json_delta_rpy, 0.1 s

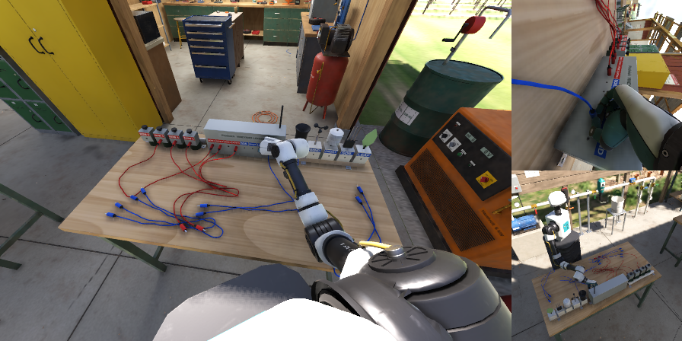R 629 -328 62, 63 -37 -68, 50 86 0, 1, tips 17 36 107, 18 58 108, 7 45 63, -10 43 56, -22 42 51. Base. Head -22 48. Camera 72 -33 635, 61 -25 -75, -37 -93 0

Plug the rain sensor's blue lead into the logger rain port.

{"arm": {"position": {"x": -0.3, "y": 0.3, "z": 0.3}, "grip": 0.00, "thumb": {"thumb_x": -1.5, "thumb_y": -9.5, "thumb_z": 6.1}, "index": {"index_x": -2.0, "index_y": 9.4, "index_z": 6.1}}}
